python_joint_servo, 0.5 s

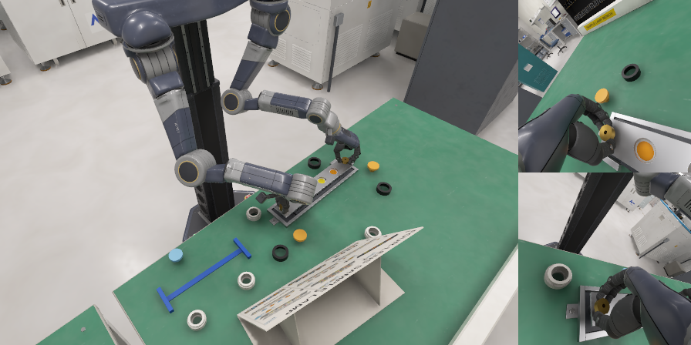R joints 8 42 -46 56 61 -107 -118, 422 -58 48, 0 0 -100, -87 49 0, 18, tips 15 30 124, 24 62 125, 6 63 125, -10 40 59, -21 40 53. L joints 90 -29 -71 104 -44 -60 28, 422 259 47, 0 0 -100, -68 -74 0, 19, tips 15 -30 124, 24 -64 125, 7 -64 125, -10 -40 59, -21 -39 53. Torso joints 659. Base. Camera 891 -544 906, -53 45 -72, 67 75 -3
right.servo_j([0.142, 0.737, -0.804, 0.972, 1.067, -1.869, -2.055])
right.gripper.move(0.018)
right.move_thumb(0.015, 0.030, 0.124)
right.move_index(0.024, 0.062, 0.125)
right.move_middle(0.006, 0.063, 0.125)
right.move_ring(-0.010, 0.040, 0.059)
right.move_little(-0.021, 0.040, 0.053)
left.servo_j([1.570, -0.500, -1.241, 1.809, -0.765, -1.044, 0.497])
left.gripper.move(0.019)
left.move_thumb(0.015, -0.030, 0.124)
left.move_index(0.024, -0.064, 0.125)
left.move_middle(0.007, -0.064, 0.125)
left.move_ring(-0.010, -0.040, 0.059)
left.move_little(-0.021, -0.039, 0.053)
torso.move(0.659)
base.move(0.000, 0.000, 0.000)

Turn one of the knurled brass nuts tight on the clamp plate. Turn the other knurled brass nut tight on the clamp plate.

right.servo_j([0.356, 0.368, -0.633, 1.415, 0.850, -1.560, -1.324])
right.gripper.move(0.003)
right.move_thumb(0.017, 0.047, 0.117)
right.move_index(0.022, 0.050, 0.121)
right.move_middle(0.005, 0.053, 0.121)
right.move_ring(-0.011, 0.042, 0.056)
right.move_little(-0.021, 0.041, 0.052)
left.servo_j([1.235, -0.128, -0.817, 1.829, 0.278, -1.211, -0.636])
left.gripper.move(0.003)
left.move_thumb(0.017, -0.048, 0.118)
left.move_index(0.023, -0.055, 0.122)
left.move_middle(0.006, -0.055, 0.122)
left.move_ring(-0.011, -0.041, 0.057)
left.move_little(-0.021, -0.041, 0.051)
